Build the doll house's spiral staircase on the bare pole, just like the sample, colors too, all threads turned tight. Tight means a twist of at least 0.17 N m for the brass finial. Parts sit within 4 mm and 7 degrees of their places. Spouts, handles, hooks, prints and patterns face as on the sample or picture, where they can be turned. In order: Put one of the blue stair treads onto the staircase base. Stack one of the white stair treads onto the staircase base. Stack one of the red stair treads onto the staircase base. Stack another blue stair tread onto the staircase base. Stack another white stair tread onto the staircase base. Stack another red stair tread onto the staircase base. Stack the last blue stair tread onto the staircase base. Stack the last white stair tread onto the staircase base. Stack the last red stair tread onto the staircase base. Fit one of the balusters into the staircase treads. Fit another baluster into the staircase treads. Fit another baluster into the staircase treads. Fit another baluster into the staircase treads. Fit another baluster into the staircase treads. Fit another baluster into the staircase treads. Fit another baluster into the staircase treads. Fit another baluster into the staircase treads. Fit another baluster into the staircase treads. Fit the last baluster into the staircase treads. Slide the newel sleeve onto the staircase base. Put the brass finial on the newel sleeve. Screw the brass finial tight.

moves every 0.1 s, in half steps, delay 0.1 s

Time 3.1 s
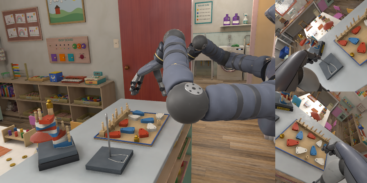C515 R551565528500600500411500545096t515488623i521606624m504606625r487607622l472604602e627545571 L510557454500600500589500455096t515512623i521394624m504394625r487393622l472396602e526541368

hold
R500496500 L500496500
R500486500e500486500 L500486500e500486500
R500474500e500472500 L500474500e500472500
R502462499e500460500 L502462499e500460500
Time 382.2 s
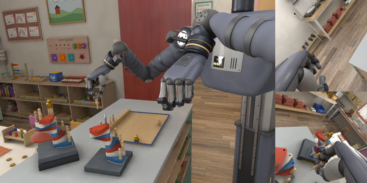C515 R452566477494600500401494485002t515537624i524554625m506554625r490543556l478542551e512557547 L521547374500600500575500566009t518470606i518436607m507456574r490460566l478461559e583517325

R493566438499514503500
R496550460499508503500
R499532481
R500516496
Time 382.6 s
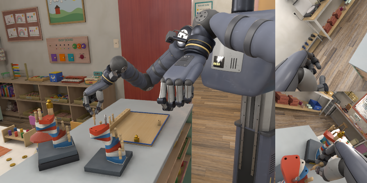C515 R451579465492600500400493494002t515537624i524554625m506554625r490543556l478542551e510565535 L521547374500600500575500566009t518470606i518436607m507456574r490460566l478461559e583517325

hold
hold
hold
R501502497495500498500
R501504497492500497500
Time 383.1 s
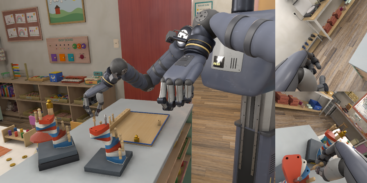C515 R451580465493600499400493494002t515537624i524554625m506554625r490543556l478542551e511566534 L521547374500600500575500566009t518470606i518436607m507456574r490460566l478461559e584517325

R502506499
R502508499497500499500
R502512499
R500514500
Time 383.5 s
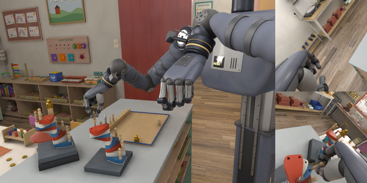C515 R451581464494600496400494494002t515537624i524554625m506554625r490543556l478542551e511567535 L521547374500600500575500566009t518470606i518436607m507456574r490460566l478461559e584517325

R500512500
R502508499
R500506500
R498508501t502510497m500496498
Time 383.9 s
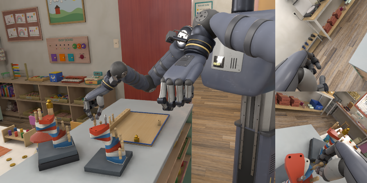C515 R451584464494600496400494494002t515537624i524554625m506554625r490543556l478542551e513568535 L521547374500600500575500566009t518470606i518436607m507456574r490460566l478461559e584517325

R498510501t502508498i499493498m500497499
R501514502t502509498
R501514502t502510497i498492497
Rt502512496m500496498
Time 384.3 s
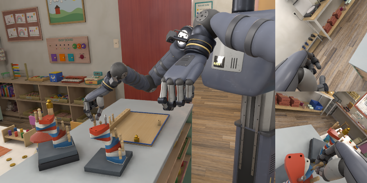C515 R451585464494600496400493494002t515537624i524553626m506554625r490543556l478542551e513568535 L521547374500600500575500566009t518470606i518436607m507456574r490460566l478461559e584517325

Rm500495498
Rt503512496i498492497
Rt502509497i498494497m500496498
R500504500t501503499i499498499m500499499
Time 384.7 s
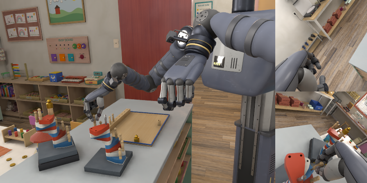C515 R451585465493600496400493494002t515537624i524553626m506554625r490543556l478542551e513568535 L521547374500600500575500566009t518470606i518436607m507456574r490460566l478461559e584517325

R499500498501500497500t500499500i500501500m500501500
R497494499503500492500t500498500i500502500m500502500
R497490499505500485500t500497500i500503500m500503500
R497484499505500481500t500496500i500504500m500504500
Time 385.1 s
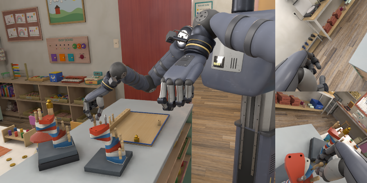C515 R451584464496600497400496494005t515535624i524555626m506555625r490543556l478542551e512568534 L521547374500600500575500566009t518470606i518436607m507456574r490460566l478461559e584517325

R497480499507500480500t500489500i501515500m500515500r500498504l500499501
R497484499505500487500t500491500i499515499m500515500r500499504l501498505
R499492498502500495500i499509500m500509500r500498507l500499504
Rl500499503
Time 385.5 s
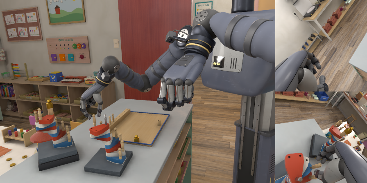C515 R451581464509600501401509494027t515526624i524568625m506568625r490541559l478540553e506566530 L521547374500600500575500566009t518470606i518436607m507456574r490460566l478461559e583517325

Rm500499500r500500503l500500502
Ri500499500m500499500r500500502
Rr500500502l501500502
R500496500
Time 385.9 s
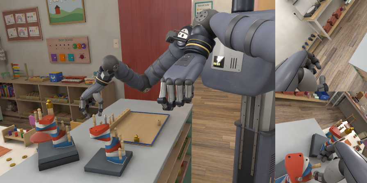C515 R451581464509600501401509494031t515524624i523570626m506570625r490541564l478540557e506566529 L521547374500600500575500566009t518470606i518436607m507456574r490460566l478461559e584517325

R498486501r500500502l500500502
R487480501
R474482500
R470492500
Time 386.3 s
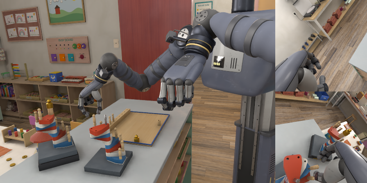C515 R449578464509600501401509494031t515524624i523570625m506570625r490541566l478540559e505565529 L521547374500600500575500566009t518470606i518436607m507456574r490460566l478461559e584517325

R478502499
R487508501
R496510500l501499501
R500514500
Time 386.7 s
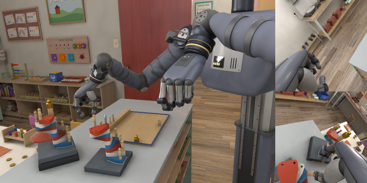C515 R445578464510600501401510494031t515524624i523570625m506570625r490541566l478540559e503564527 L521547374500600500575500566009t518470606i518436607m507456574r490460566l478461559e584517325

R503522501
R501530502
R498538501
R496544502t500503500
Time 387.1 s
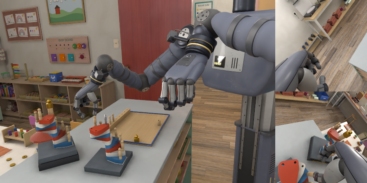C515 R445580464509600500401509494034t515521624i523570625m506570625r490540566l479539560e504564527 L522547374499600500575500566009t518470606i518436607m507456574r490460566l478461559e584517325

R497548503t500506500
R497556503t500507500
R496560502t500507501
R496552502
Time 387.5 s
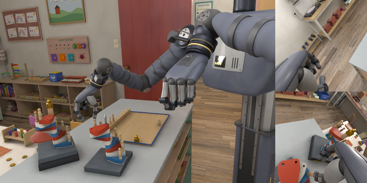C515 R444584464510600499401510494032t515522624i523570625m506570625r490540566l479539560e505566527 L522547374499600500575500566009t518470606i518436607m507456574r490460566l478461559e584517325

Rt500506501
R502538504t500507500
R502526504
R499516503t501505500
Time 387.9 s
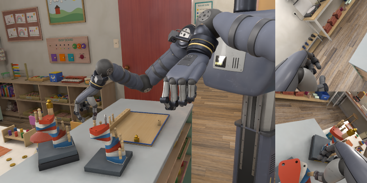C515 R445584464510599500401510494030t515525625i523570625m506570625r490540566l479539560e505566527 L522547374499600500575500566009t518470606i518436607m507456574r490460566l478461559e584517325

R499508503
R501504502
R503504501t500503499
Rt499502499
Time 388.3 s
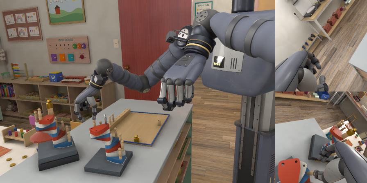C515 R445584464510599500401510494028t516527625i523570625m506570625r490540566l479539560e505566528 L521547374500600500575500566009t518470606i518436607m507456574r490460566l478461559e583517325

hold
Rt499500499
hold
R501500502t499500499
R501496502t499500500
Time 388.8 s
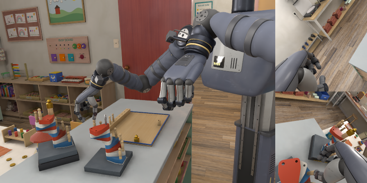C515 R445584464510600500401510494028t516526624i523570625m506570625r490540566l479539560e506566528 L521547374500600500575500566009t518470606i518436607m507456574r490460566l478461559e583517325

R500488506500502500500t499499500
R503478518500504500500t500498501
R506474541501508502500
R511476567499512503500
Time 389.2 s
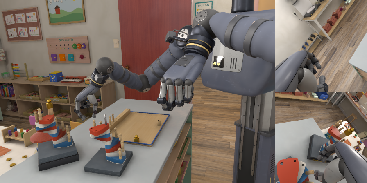C515 R445582466510600501401510496029t515526624i523570625m506570625r490540566l479539560e505565529 L521547374500600500575500566009t518470606i518436607m507456574r490460566l478461559e583517325

R512484590499516503500t500505500i500495500m500496500
R516494604502520504500t500505500e544476579
R516502609502522504500m500496500
R515506607502522504500t501504499m500499500r500500499l500500499
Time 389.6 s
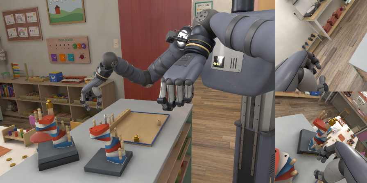C515 R448578484507600499401507507023t515528624i523566626m506567625r490540566l479539560e512561542 L521547374500600500575500566009t518470606i518436607m507456574r490460566l478461559e584517325

R514516605502520504500t500501500i500499500m500498500
R514532600502520504500t500499500
R514550594501520502500m500499500
R512562590501518502500t500499500l500500501
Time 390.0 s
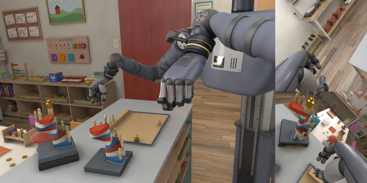C515 R451582506504600499403504522019t515530624i523564626m506564625r490540566l479539559e527560555 L521547374500600500575500566009t518470606i518436607m507456574r490460566l478461559e584517325

R511568587503516503500
R512570584503516503500
R513570581502518504500
R513568581502516504500
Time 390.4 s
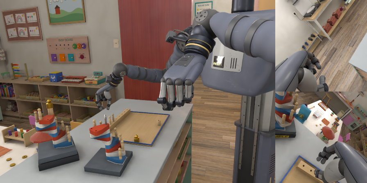C515 R453596525502600499406502534020t515529624i523564625m506564625r490540566l479539560e543564558 L521547374500600500575500566009t518470606i518436607m507456574r490460566l478461559e584517325

R510558570503514503500
R507540547503510501500
R504522524500506500500
R500508511
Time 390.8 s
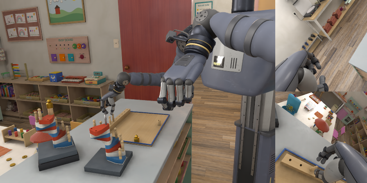C515 R456608540500600500410501544020t515529624i523564625m506564625r490540566l479539560e554567557 L521547374500600500575500566009t518470606i518436607m507456574r490460566l478461559e584517325

hold
hold
R501512497
R500524496
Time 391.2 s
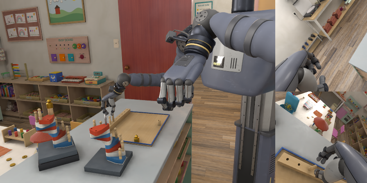C515 R455609541500600500411500545020t515529624i523564625m506564625r490540566l479539560e554567557 L521547374500600500575500566009t518470606i518436607m507456574r490460566l478461559e584517325

R498530496
R499530498t500504500i500496500m500496500e503504497
R500524500i500495500
R500516500t500504500i500494500m500496500
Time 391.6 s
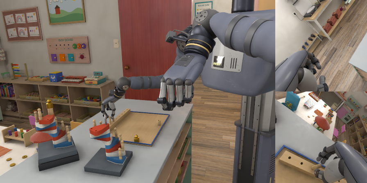C515 R455615540500600500411500545016t515531624i523562626m506562625r490540566l479539560e554569556 L521547374500600500575500566009t518470606i518436607m507456574r490460566l478461559e584517325

R500508500t500504500i500494500m500495500
Rt500504500i500494500
R500500500t500504500i500494500m500495500
Rt500499500i500494500m500495500
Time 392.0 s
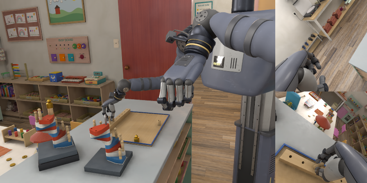C515 R455617540500600500411501545007t515535624i523556626m506558625r490540566l479539560e554569555 L521547374500600500575500566009t518470606i518436607m507456574r490460566l478461559e584517325

R500498500t500503499i500498499m500499499
R500488500t501509497i499497498m500498498r500500499l500501498
R500474500t501515495i499496497m499497497r500500497l501500497
R501450497t502514496i499499498l501501497
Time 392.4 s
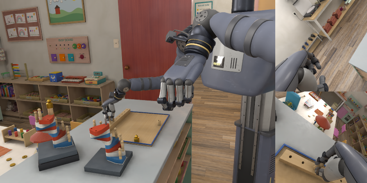C515 R455615540500600500411500545004t514535624i523551626m506556625r490540565l478539559e554569556 L521547374500600500575500566009t518470606i518436607m507456574r490460566l478461559e584517325

R501428491500496500500t502510497m500497499r500500497l501501497
R498412475501490502500t502507498i499497498r500500497
R497408456501484502500i499495498m500495498l500500498e469472520
R495412437501478502500t501507498i499494498r500500497l500500498e458470518
